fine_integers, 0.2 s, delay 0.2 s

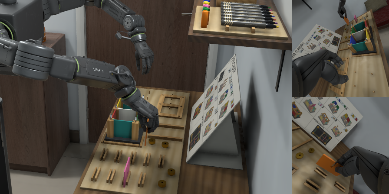R 588 -208 143, 1 0 -100, 100 -1 1, 0, tips 12 32 104, 20 44 106, 5 46 105, -8 34 52, -17 33 47. L 503 235 161, 0 0 -100, -63 77 0, 32, tips 13 -17 104, 20 -61 105, 5 -62 106, -9 -34 55, -18 -32 50. Base. Camera 726 -1442 868, -11 89 -44, 99 14 4
58789,-20850,14262,22266,22149,123,0,1219,3224,10429,2014,4388,10601,461,4562,10482,-850,3356,5161,-1731,3285,4667,50326,23461,16088,10584,-29572,-10,3223,1261,-1671,10428,2002,-6142,10510,538,-6165,10573,-866,-3389,5550,-1831,-3242,4969,0,0,0

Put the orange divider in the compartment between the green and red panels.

53108,-12402,17734,22178,22060,383,0,1376,4200,10076,1823,3844,10370,448,4232,10332,-843,3443,4845,-1773,3392,4351,50338,23466,16099,10587,-29575,-6,3227,1230,-1625,10431,1998,-6063,10506,535,-6170,10570,-875,-3365,5481,-1801,-3277,4939,-21,-27,-1
